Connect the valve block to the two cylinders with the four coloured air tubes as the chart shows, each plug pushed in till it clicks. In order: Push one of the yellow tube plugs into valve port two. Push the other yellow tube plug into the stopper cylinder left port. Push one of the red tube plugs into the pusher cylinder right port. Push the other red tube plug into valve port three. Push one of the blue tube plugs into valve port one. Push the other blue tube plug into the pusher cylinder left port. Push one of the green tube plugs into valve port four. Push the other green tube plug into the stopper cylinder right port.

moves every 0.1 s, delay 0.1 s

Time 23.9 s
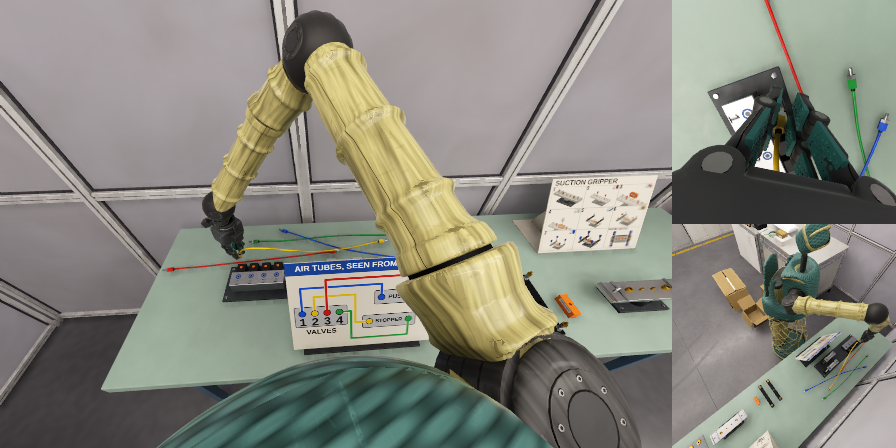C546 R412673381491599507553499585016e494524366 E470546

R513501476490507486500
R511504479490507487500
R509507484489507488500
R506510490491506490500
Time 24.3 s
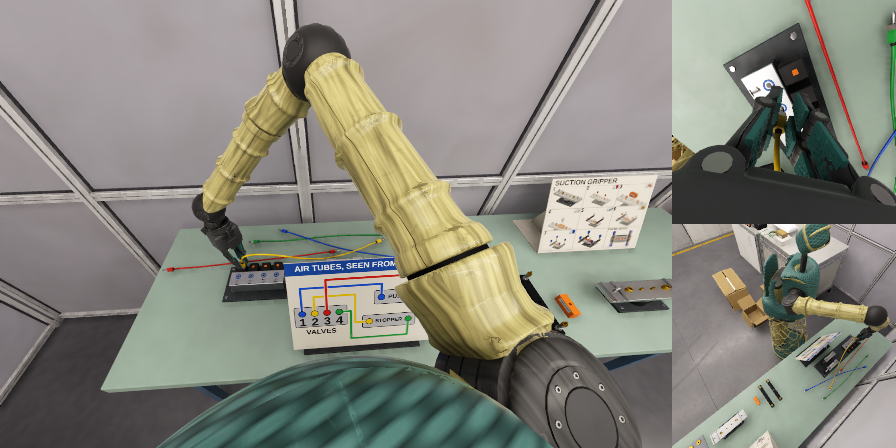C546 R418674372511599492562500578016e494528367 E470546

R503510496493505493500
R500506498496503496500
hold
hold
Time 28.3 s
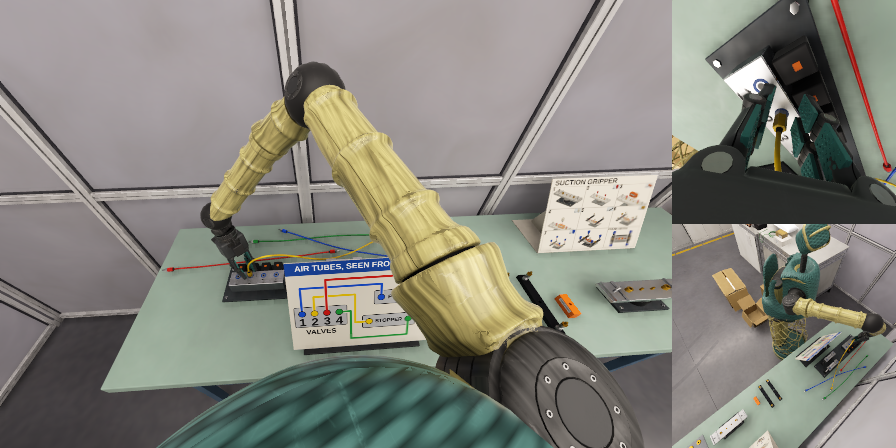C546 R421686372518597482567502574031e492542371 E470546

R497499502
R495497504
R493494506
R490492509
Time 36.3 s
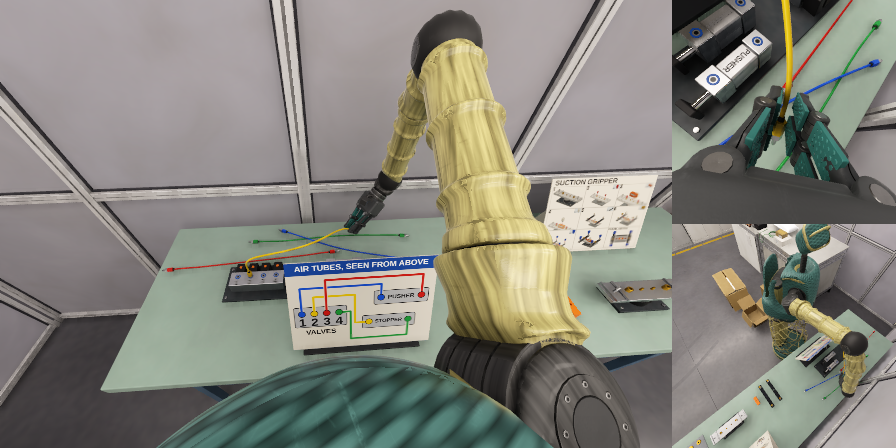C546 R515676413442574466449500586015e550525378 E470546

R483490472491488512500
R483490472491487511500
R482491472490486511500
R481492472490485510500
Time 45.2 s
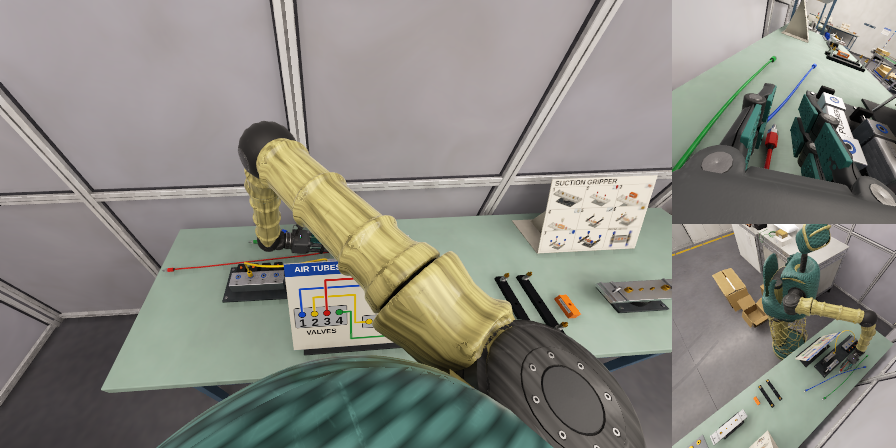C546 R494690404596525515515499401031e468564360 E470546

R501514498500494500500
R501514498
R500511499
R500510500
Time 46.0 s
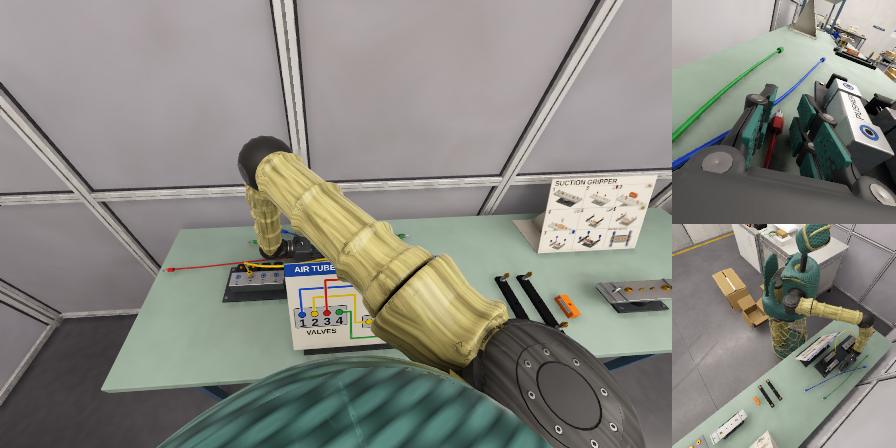C546 R495699404595525519520499402028e466571359 E470546

hold
hold
hold
R500500500
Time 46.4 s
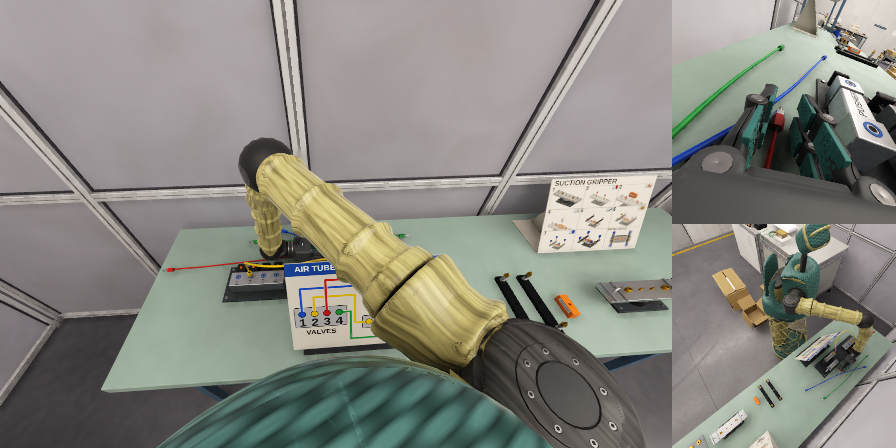C546 R495699404595526520520500402027e466572359 E470546

R500500500500500500473
hold
hold
hold
hold
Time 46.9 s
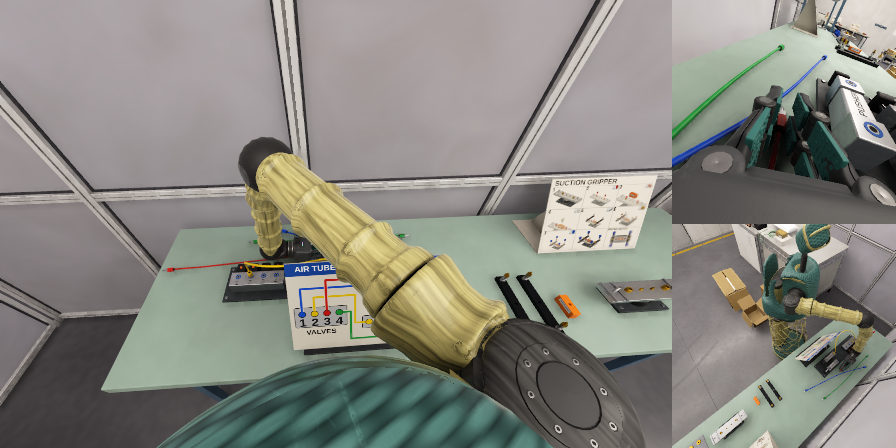C546 R495699404594526520520500402016e466571359 E470546

hold
R500498500
R500494500
R500488501500502500500e505491504
R500482502500505502500
R503479506500510505500
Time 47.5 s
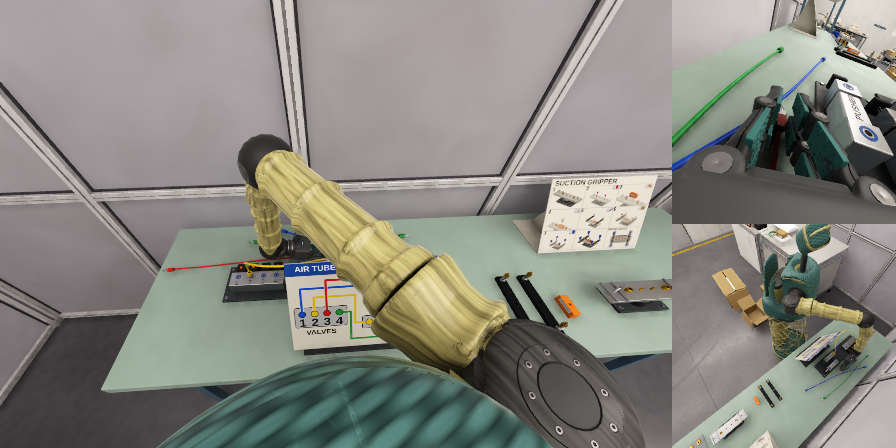C546 R495697404595526519520500402016e467569359 E470546

R505476512499514507500
R510477519499516509500
R517481526500516511500
R525488528501515513500e548482525
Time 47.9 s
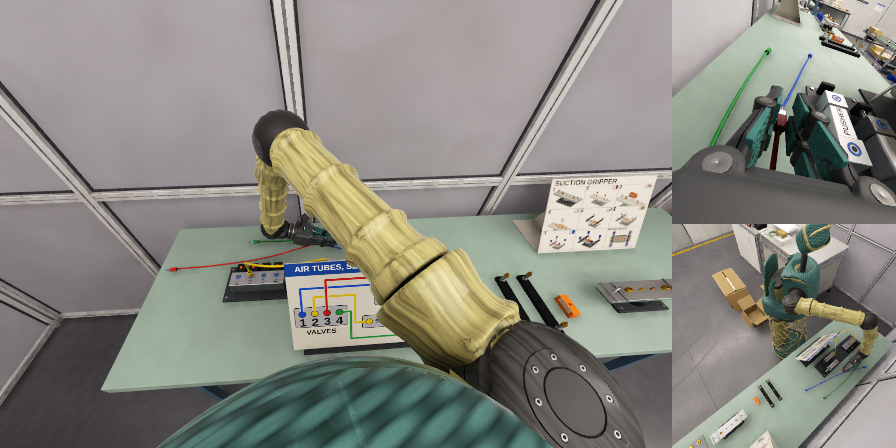C546 R497687409593536501501500400016e476559366 E470546

R531495527502513514500e552483524
R536501523502510515500
R539504518503508517500
R540506513504505518500
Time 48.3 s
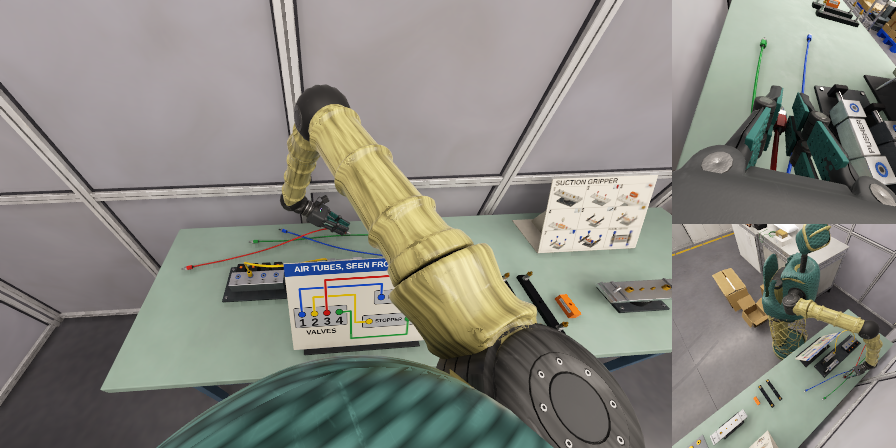C546 R509684421583554485482500402016e497551375 E470546

R541506510505502519500
R541507506505500519500e561474509
R542507503504498519500e564475506
R542506499504496518500e564476502
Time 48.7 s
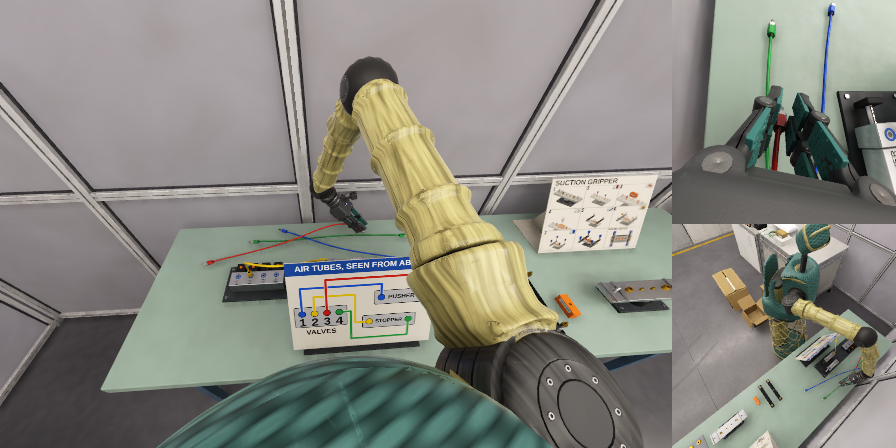C546 R527687426564575485477500403016e522540381 E470546

R542503494504495518500e564475498
R535499484503495518500e562472493
R523492473503494518500e558469488
R507487466502493517500
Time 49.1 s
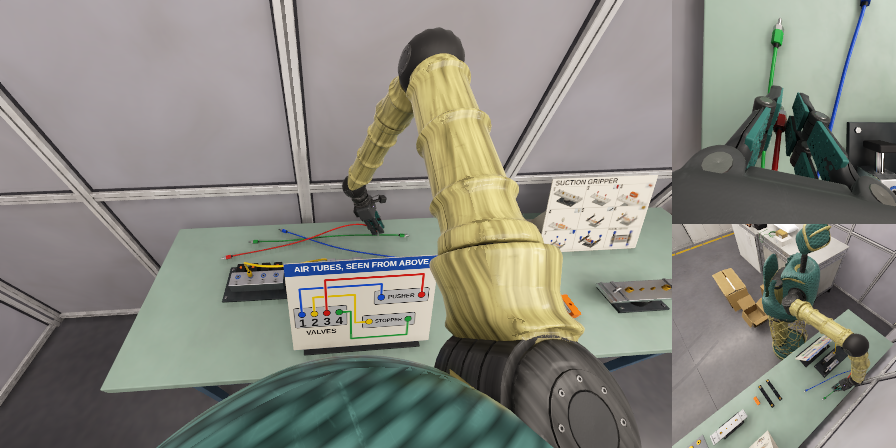C546 R544689423542590493484500401016e549530380 E470546

R492483463501492517500
R482482464501492517500
R477483466500492517500e542481482
R475484468499492517500e546489483
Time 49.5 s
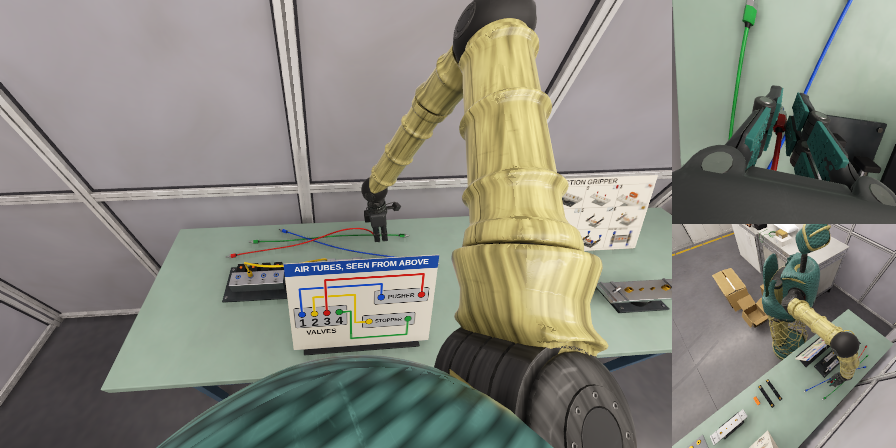C546 R543683408518598500496501400016e567516373 E470546

R473486468499492517500e547495485
R474489471499492517500
R476494475498491517500
R480499481498492516500
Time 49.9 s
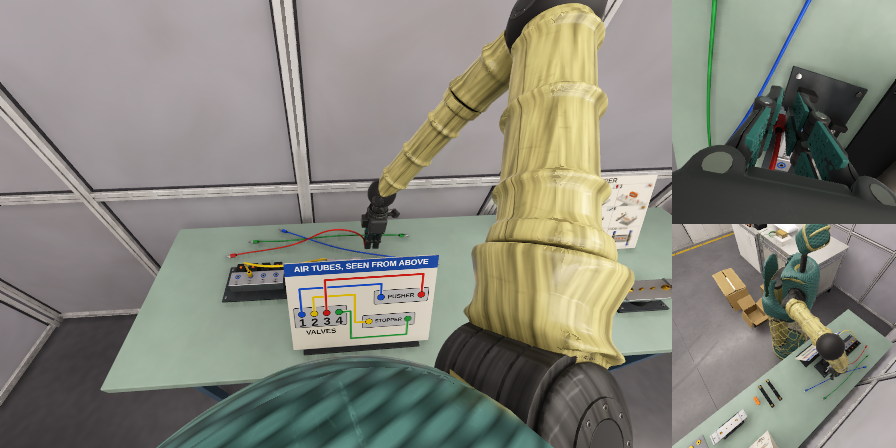C546 R532676395493600500508501400016e585512366 E470546

R487505489498494512500
R493507495498497508500
R498505498
hold
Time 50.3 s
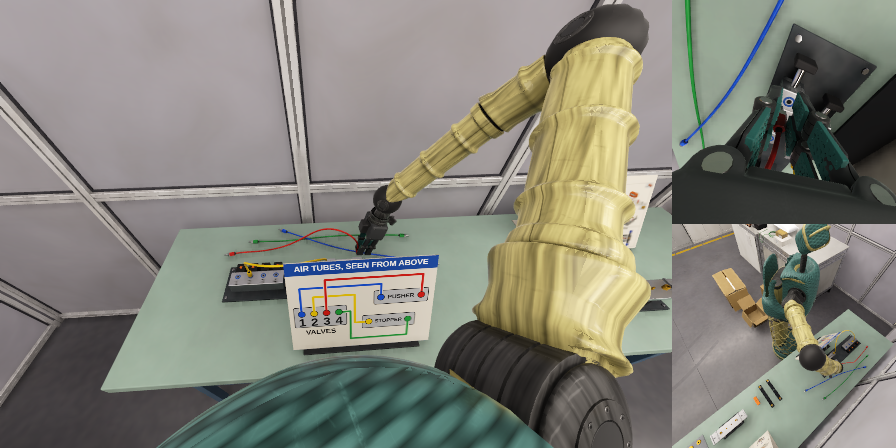C546 R525677389475597496517500402016e603523364 E470546

hold
hold
hold
hold
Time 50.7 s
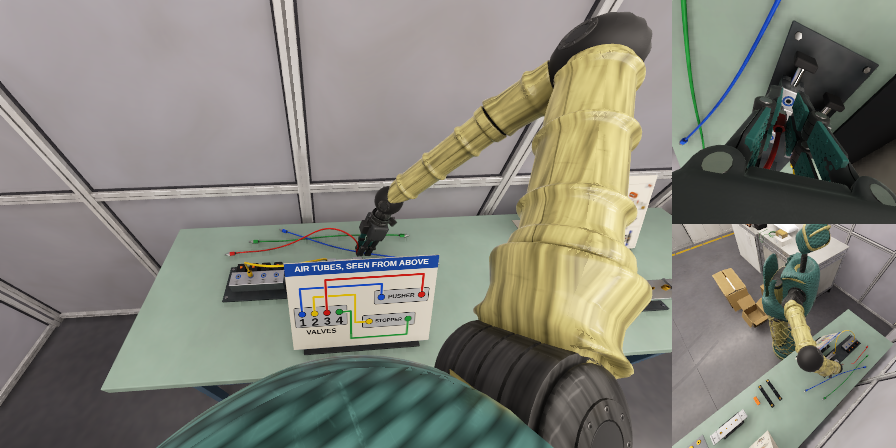C546 R526678389474597496517500401016e605524364 E470546

R501503496
R501507491
R501508493
R500506497
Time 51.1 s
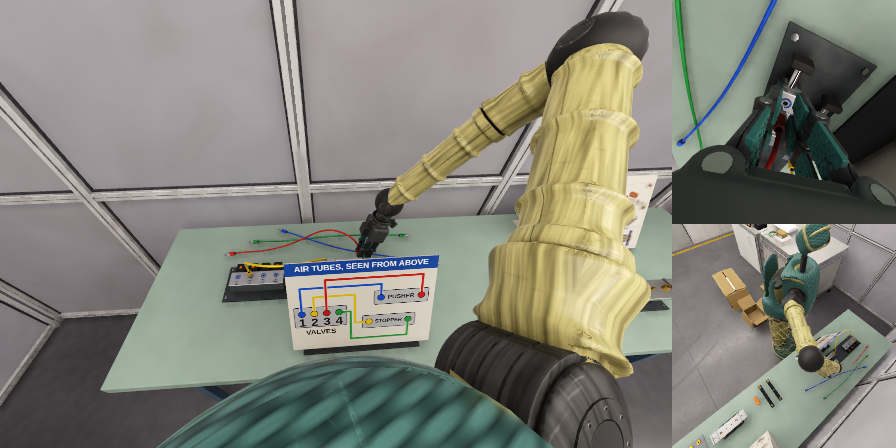C546 R526679387474596496517500401016e603524364 E470546

R500505500
R500505500
R500504499
R500503499
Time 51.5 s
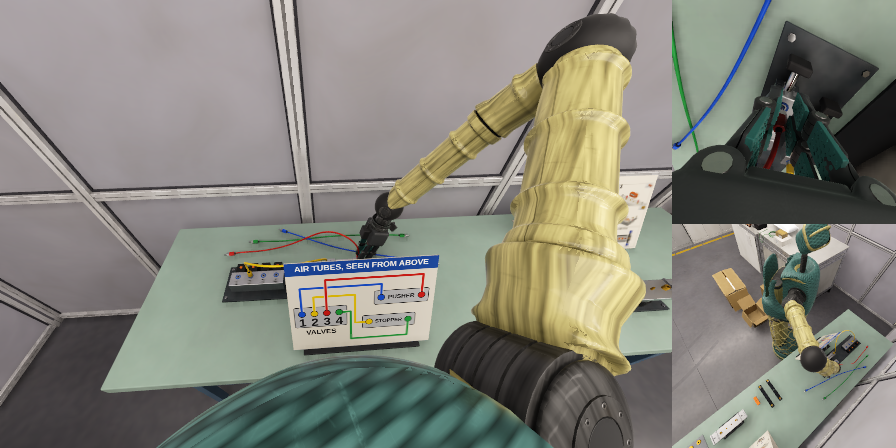C546 R526682386474597495517500401016e601525365 E470546

hold
hold
R500498499
R499495499e504498497
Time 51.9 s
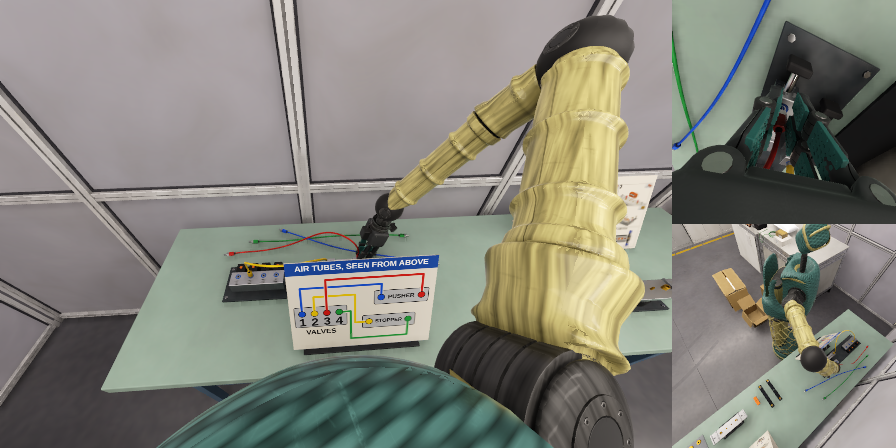C546 R526683387474596496517500401016e602525366 E470546

R498495500
hold
R499501500
R499503500
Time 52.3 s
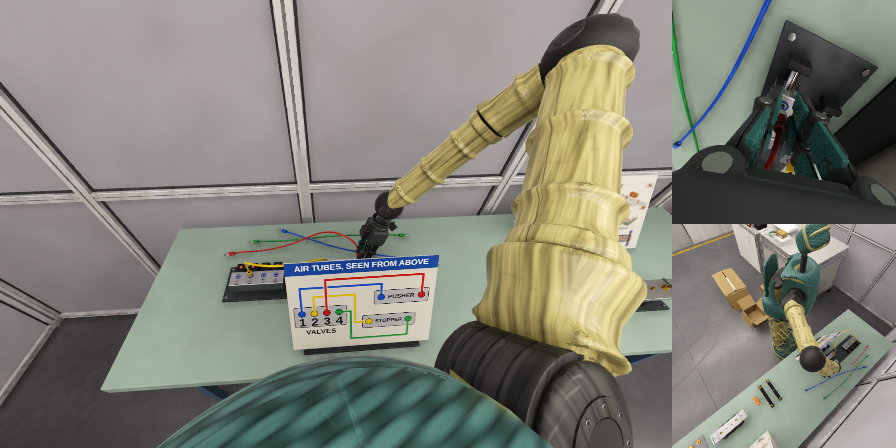C546 R526681387474597496517500401016e602525365 E470546

R499504500
R499504499
hold
hold
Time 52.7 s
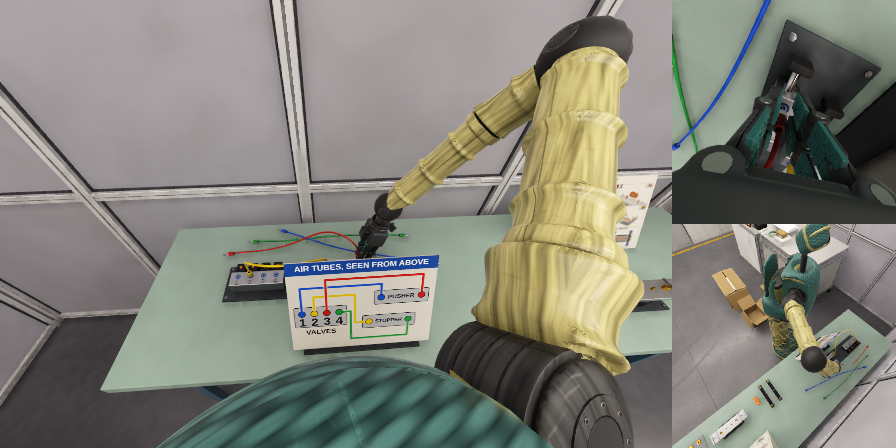C546 R526683386474597496517500401016e601525366 E470546

hold
R500503500
R500506500
R500507500
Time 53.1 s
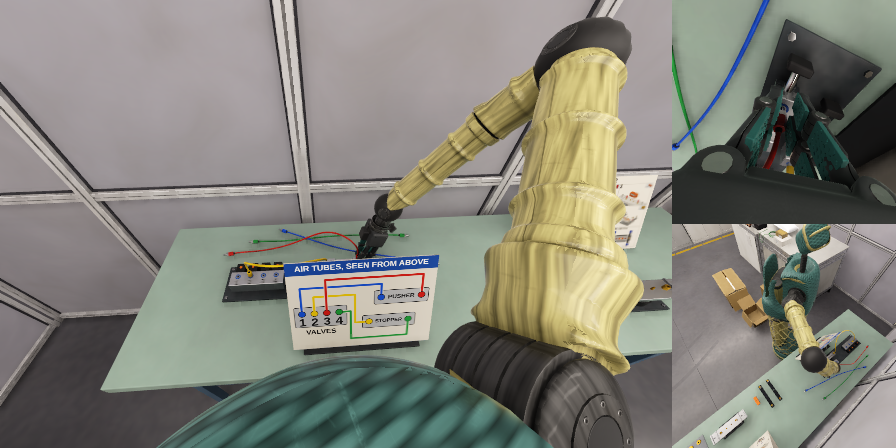C546 R526683386474596495517500401016e601526366 E470546

R500508500
R500508500
R500508500
R500508500
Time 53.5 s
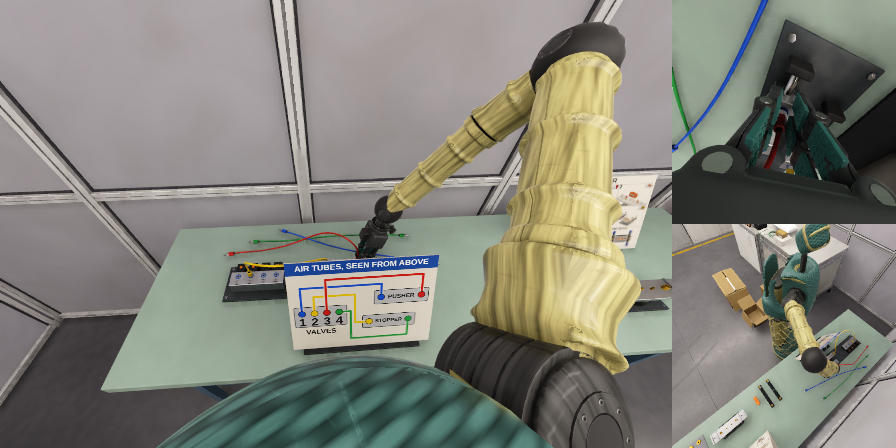C546 R526685387473596496517500401016e601527367 E470546

hold
hold
R499501500
R500499500
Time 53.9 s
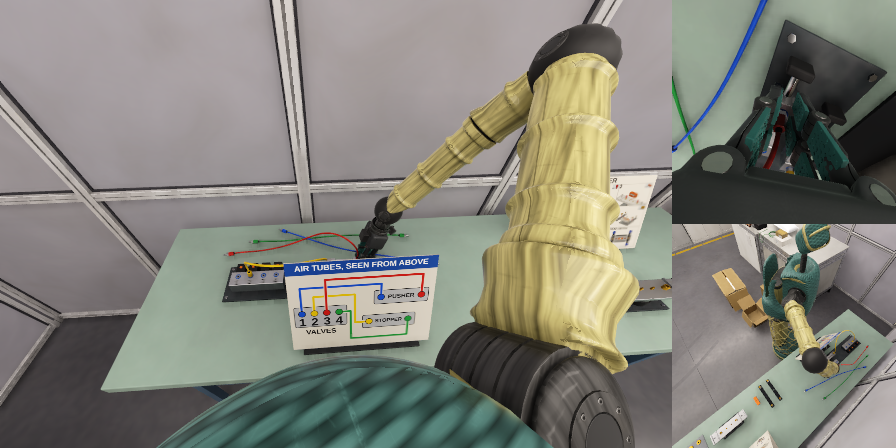C546 R526686387473596496517500401016e600528368 E470546

R500498500
hold
hold
R500498500500500499515
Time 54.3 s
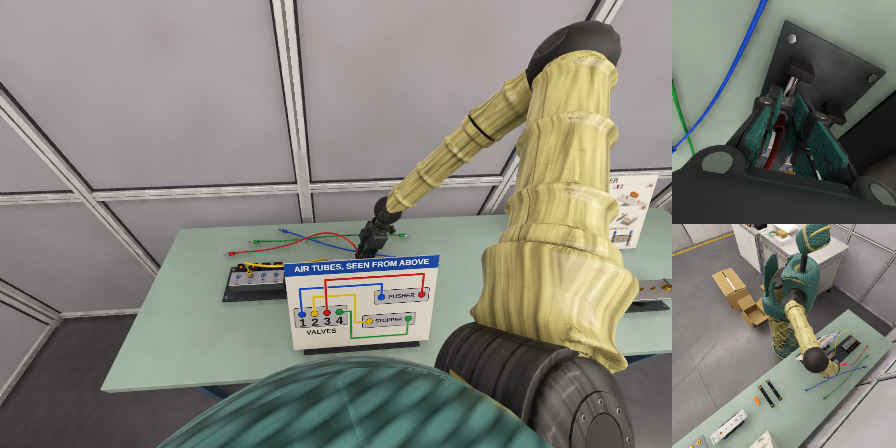C546 R526686386474596495517500401016e599527368 E470546

hold
hold
R499500499
R500500499
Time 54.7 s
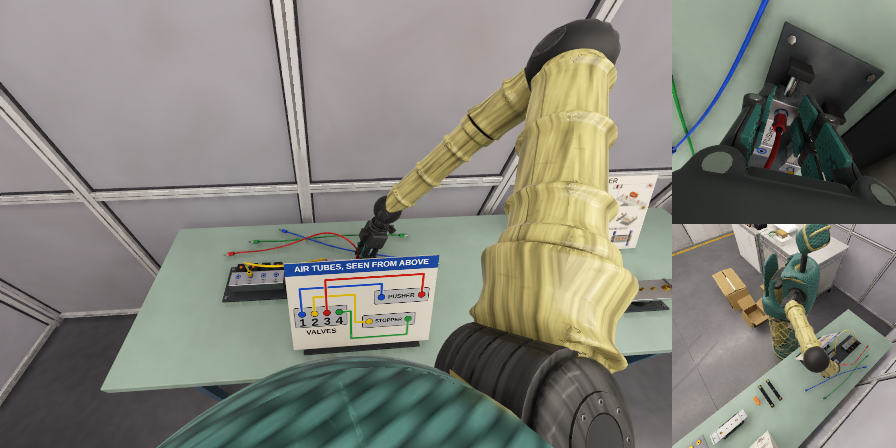C546 R526685386475597495517500401031e599526368 E470546

R501500500
R504498500
R507496500
R509494501
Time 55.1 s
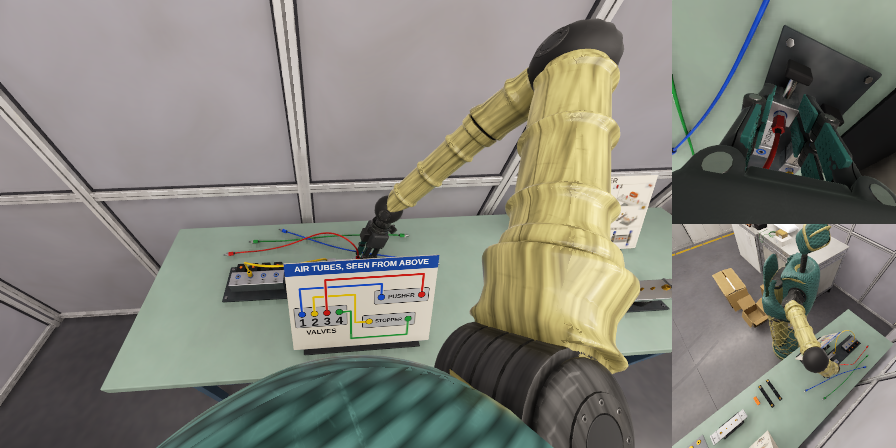C546 R528685386475597495517500401031e600526367 E470546

R512492502
R512489502e523500487
R507485502
R501479503
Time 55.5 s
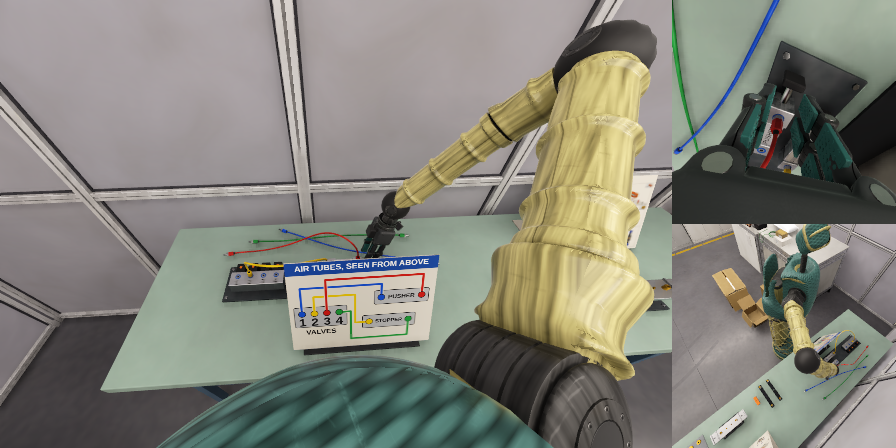C546 R532681388475597495517500401031e608526363 E470546

R494472505500501499500
R486466507500501498500
R477461509500501498500e489477495
R468460511500501498505e483478498
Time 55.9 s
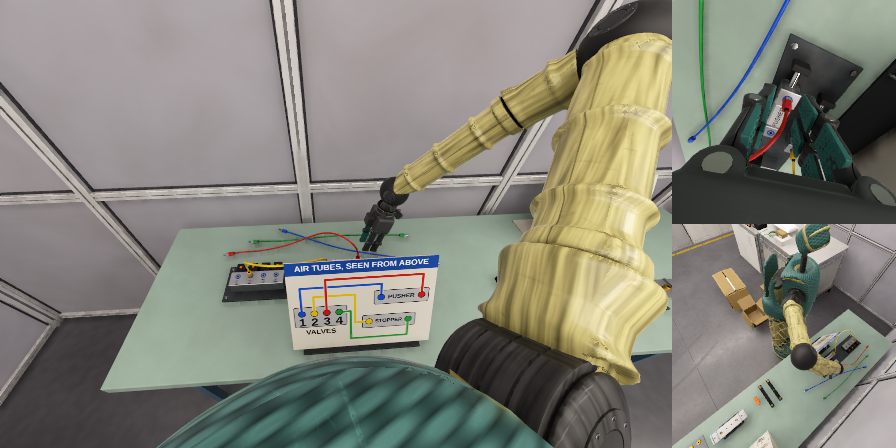C546 R529668390476597496516500401031e610520358 E470546

R461464511501500498500e475480503
R456472511501500498500
R452480510500500498500
R449487509
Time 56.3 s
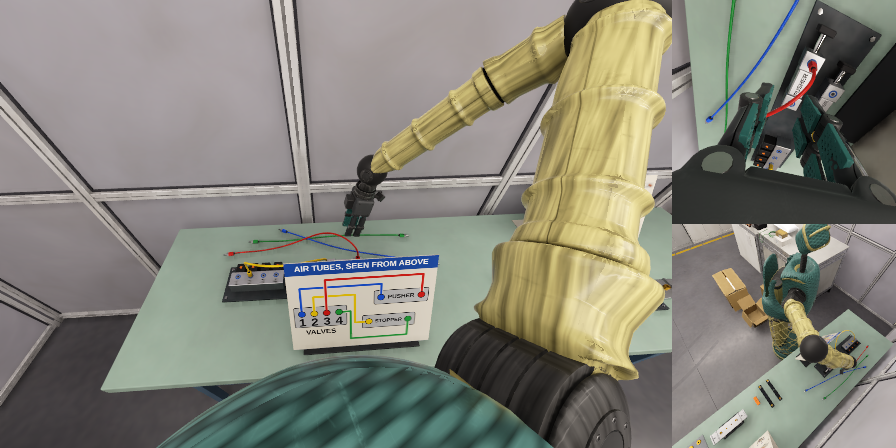C546 R511654395479598497515500401036e599510359 E470546

R447494508500500499500
R447500507501500498500
R447504507e448503516
R446507506500500499500
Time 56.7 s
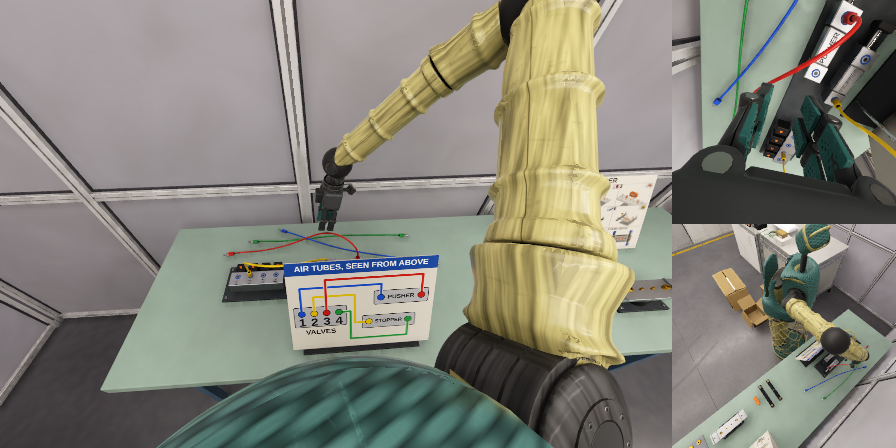C546 R488652398482598497516500401036e576507366 E470546

R447510505500499499500
R448512505501499499500
R449514505
R449514504501500499500e452516508
